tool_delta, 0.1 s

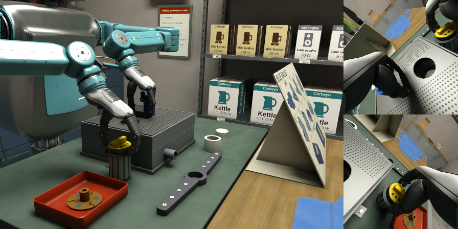R -121 257 658, 0 100 0, 89 0 -46, 68, tips 15 5 124, 23 88 126, 6 88 125. L -84 227 853, 0 100 0, -89 0 46, 30, tips 15 -15 124, 15 -74 125, 7 -45 63. Base. Camera 348, 1 26 96, 100 -3 0

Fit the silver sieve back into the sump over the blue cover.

Rt500500500i500500500m500500500 L500500504500500500485t501482497i503517497m500500500 B500500500
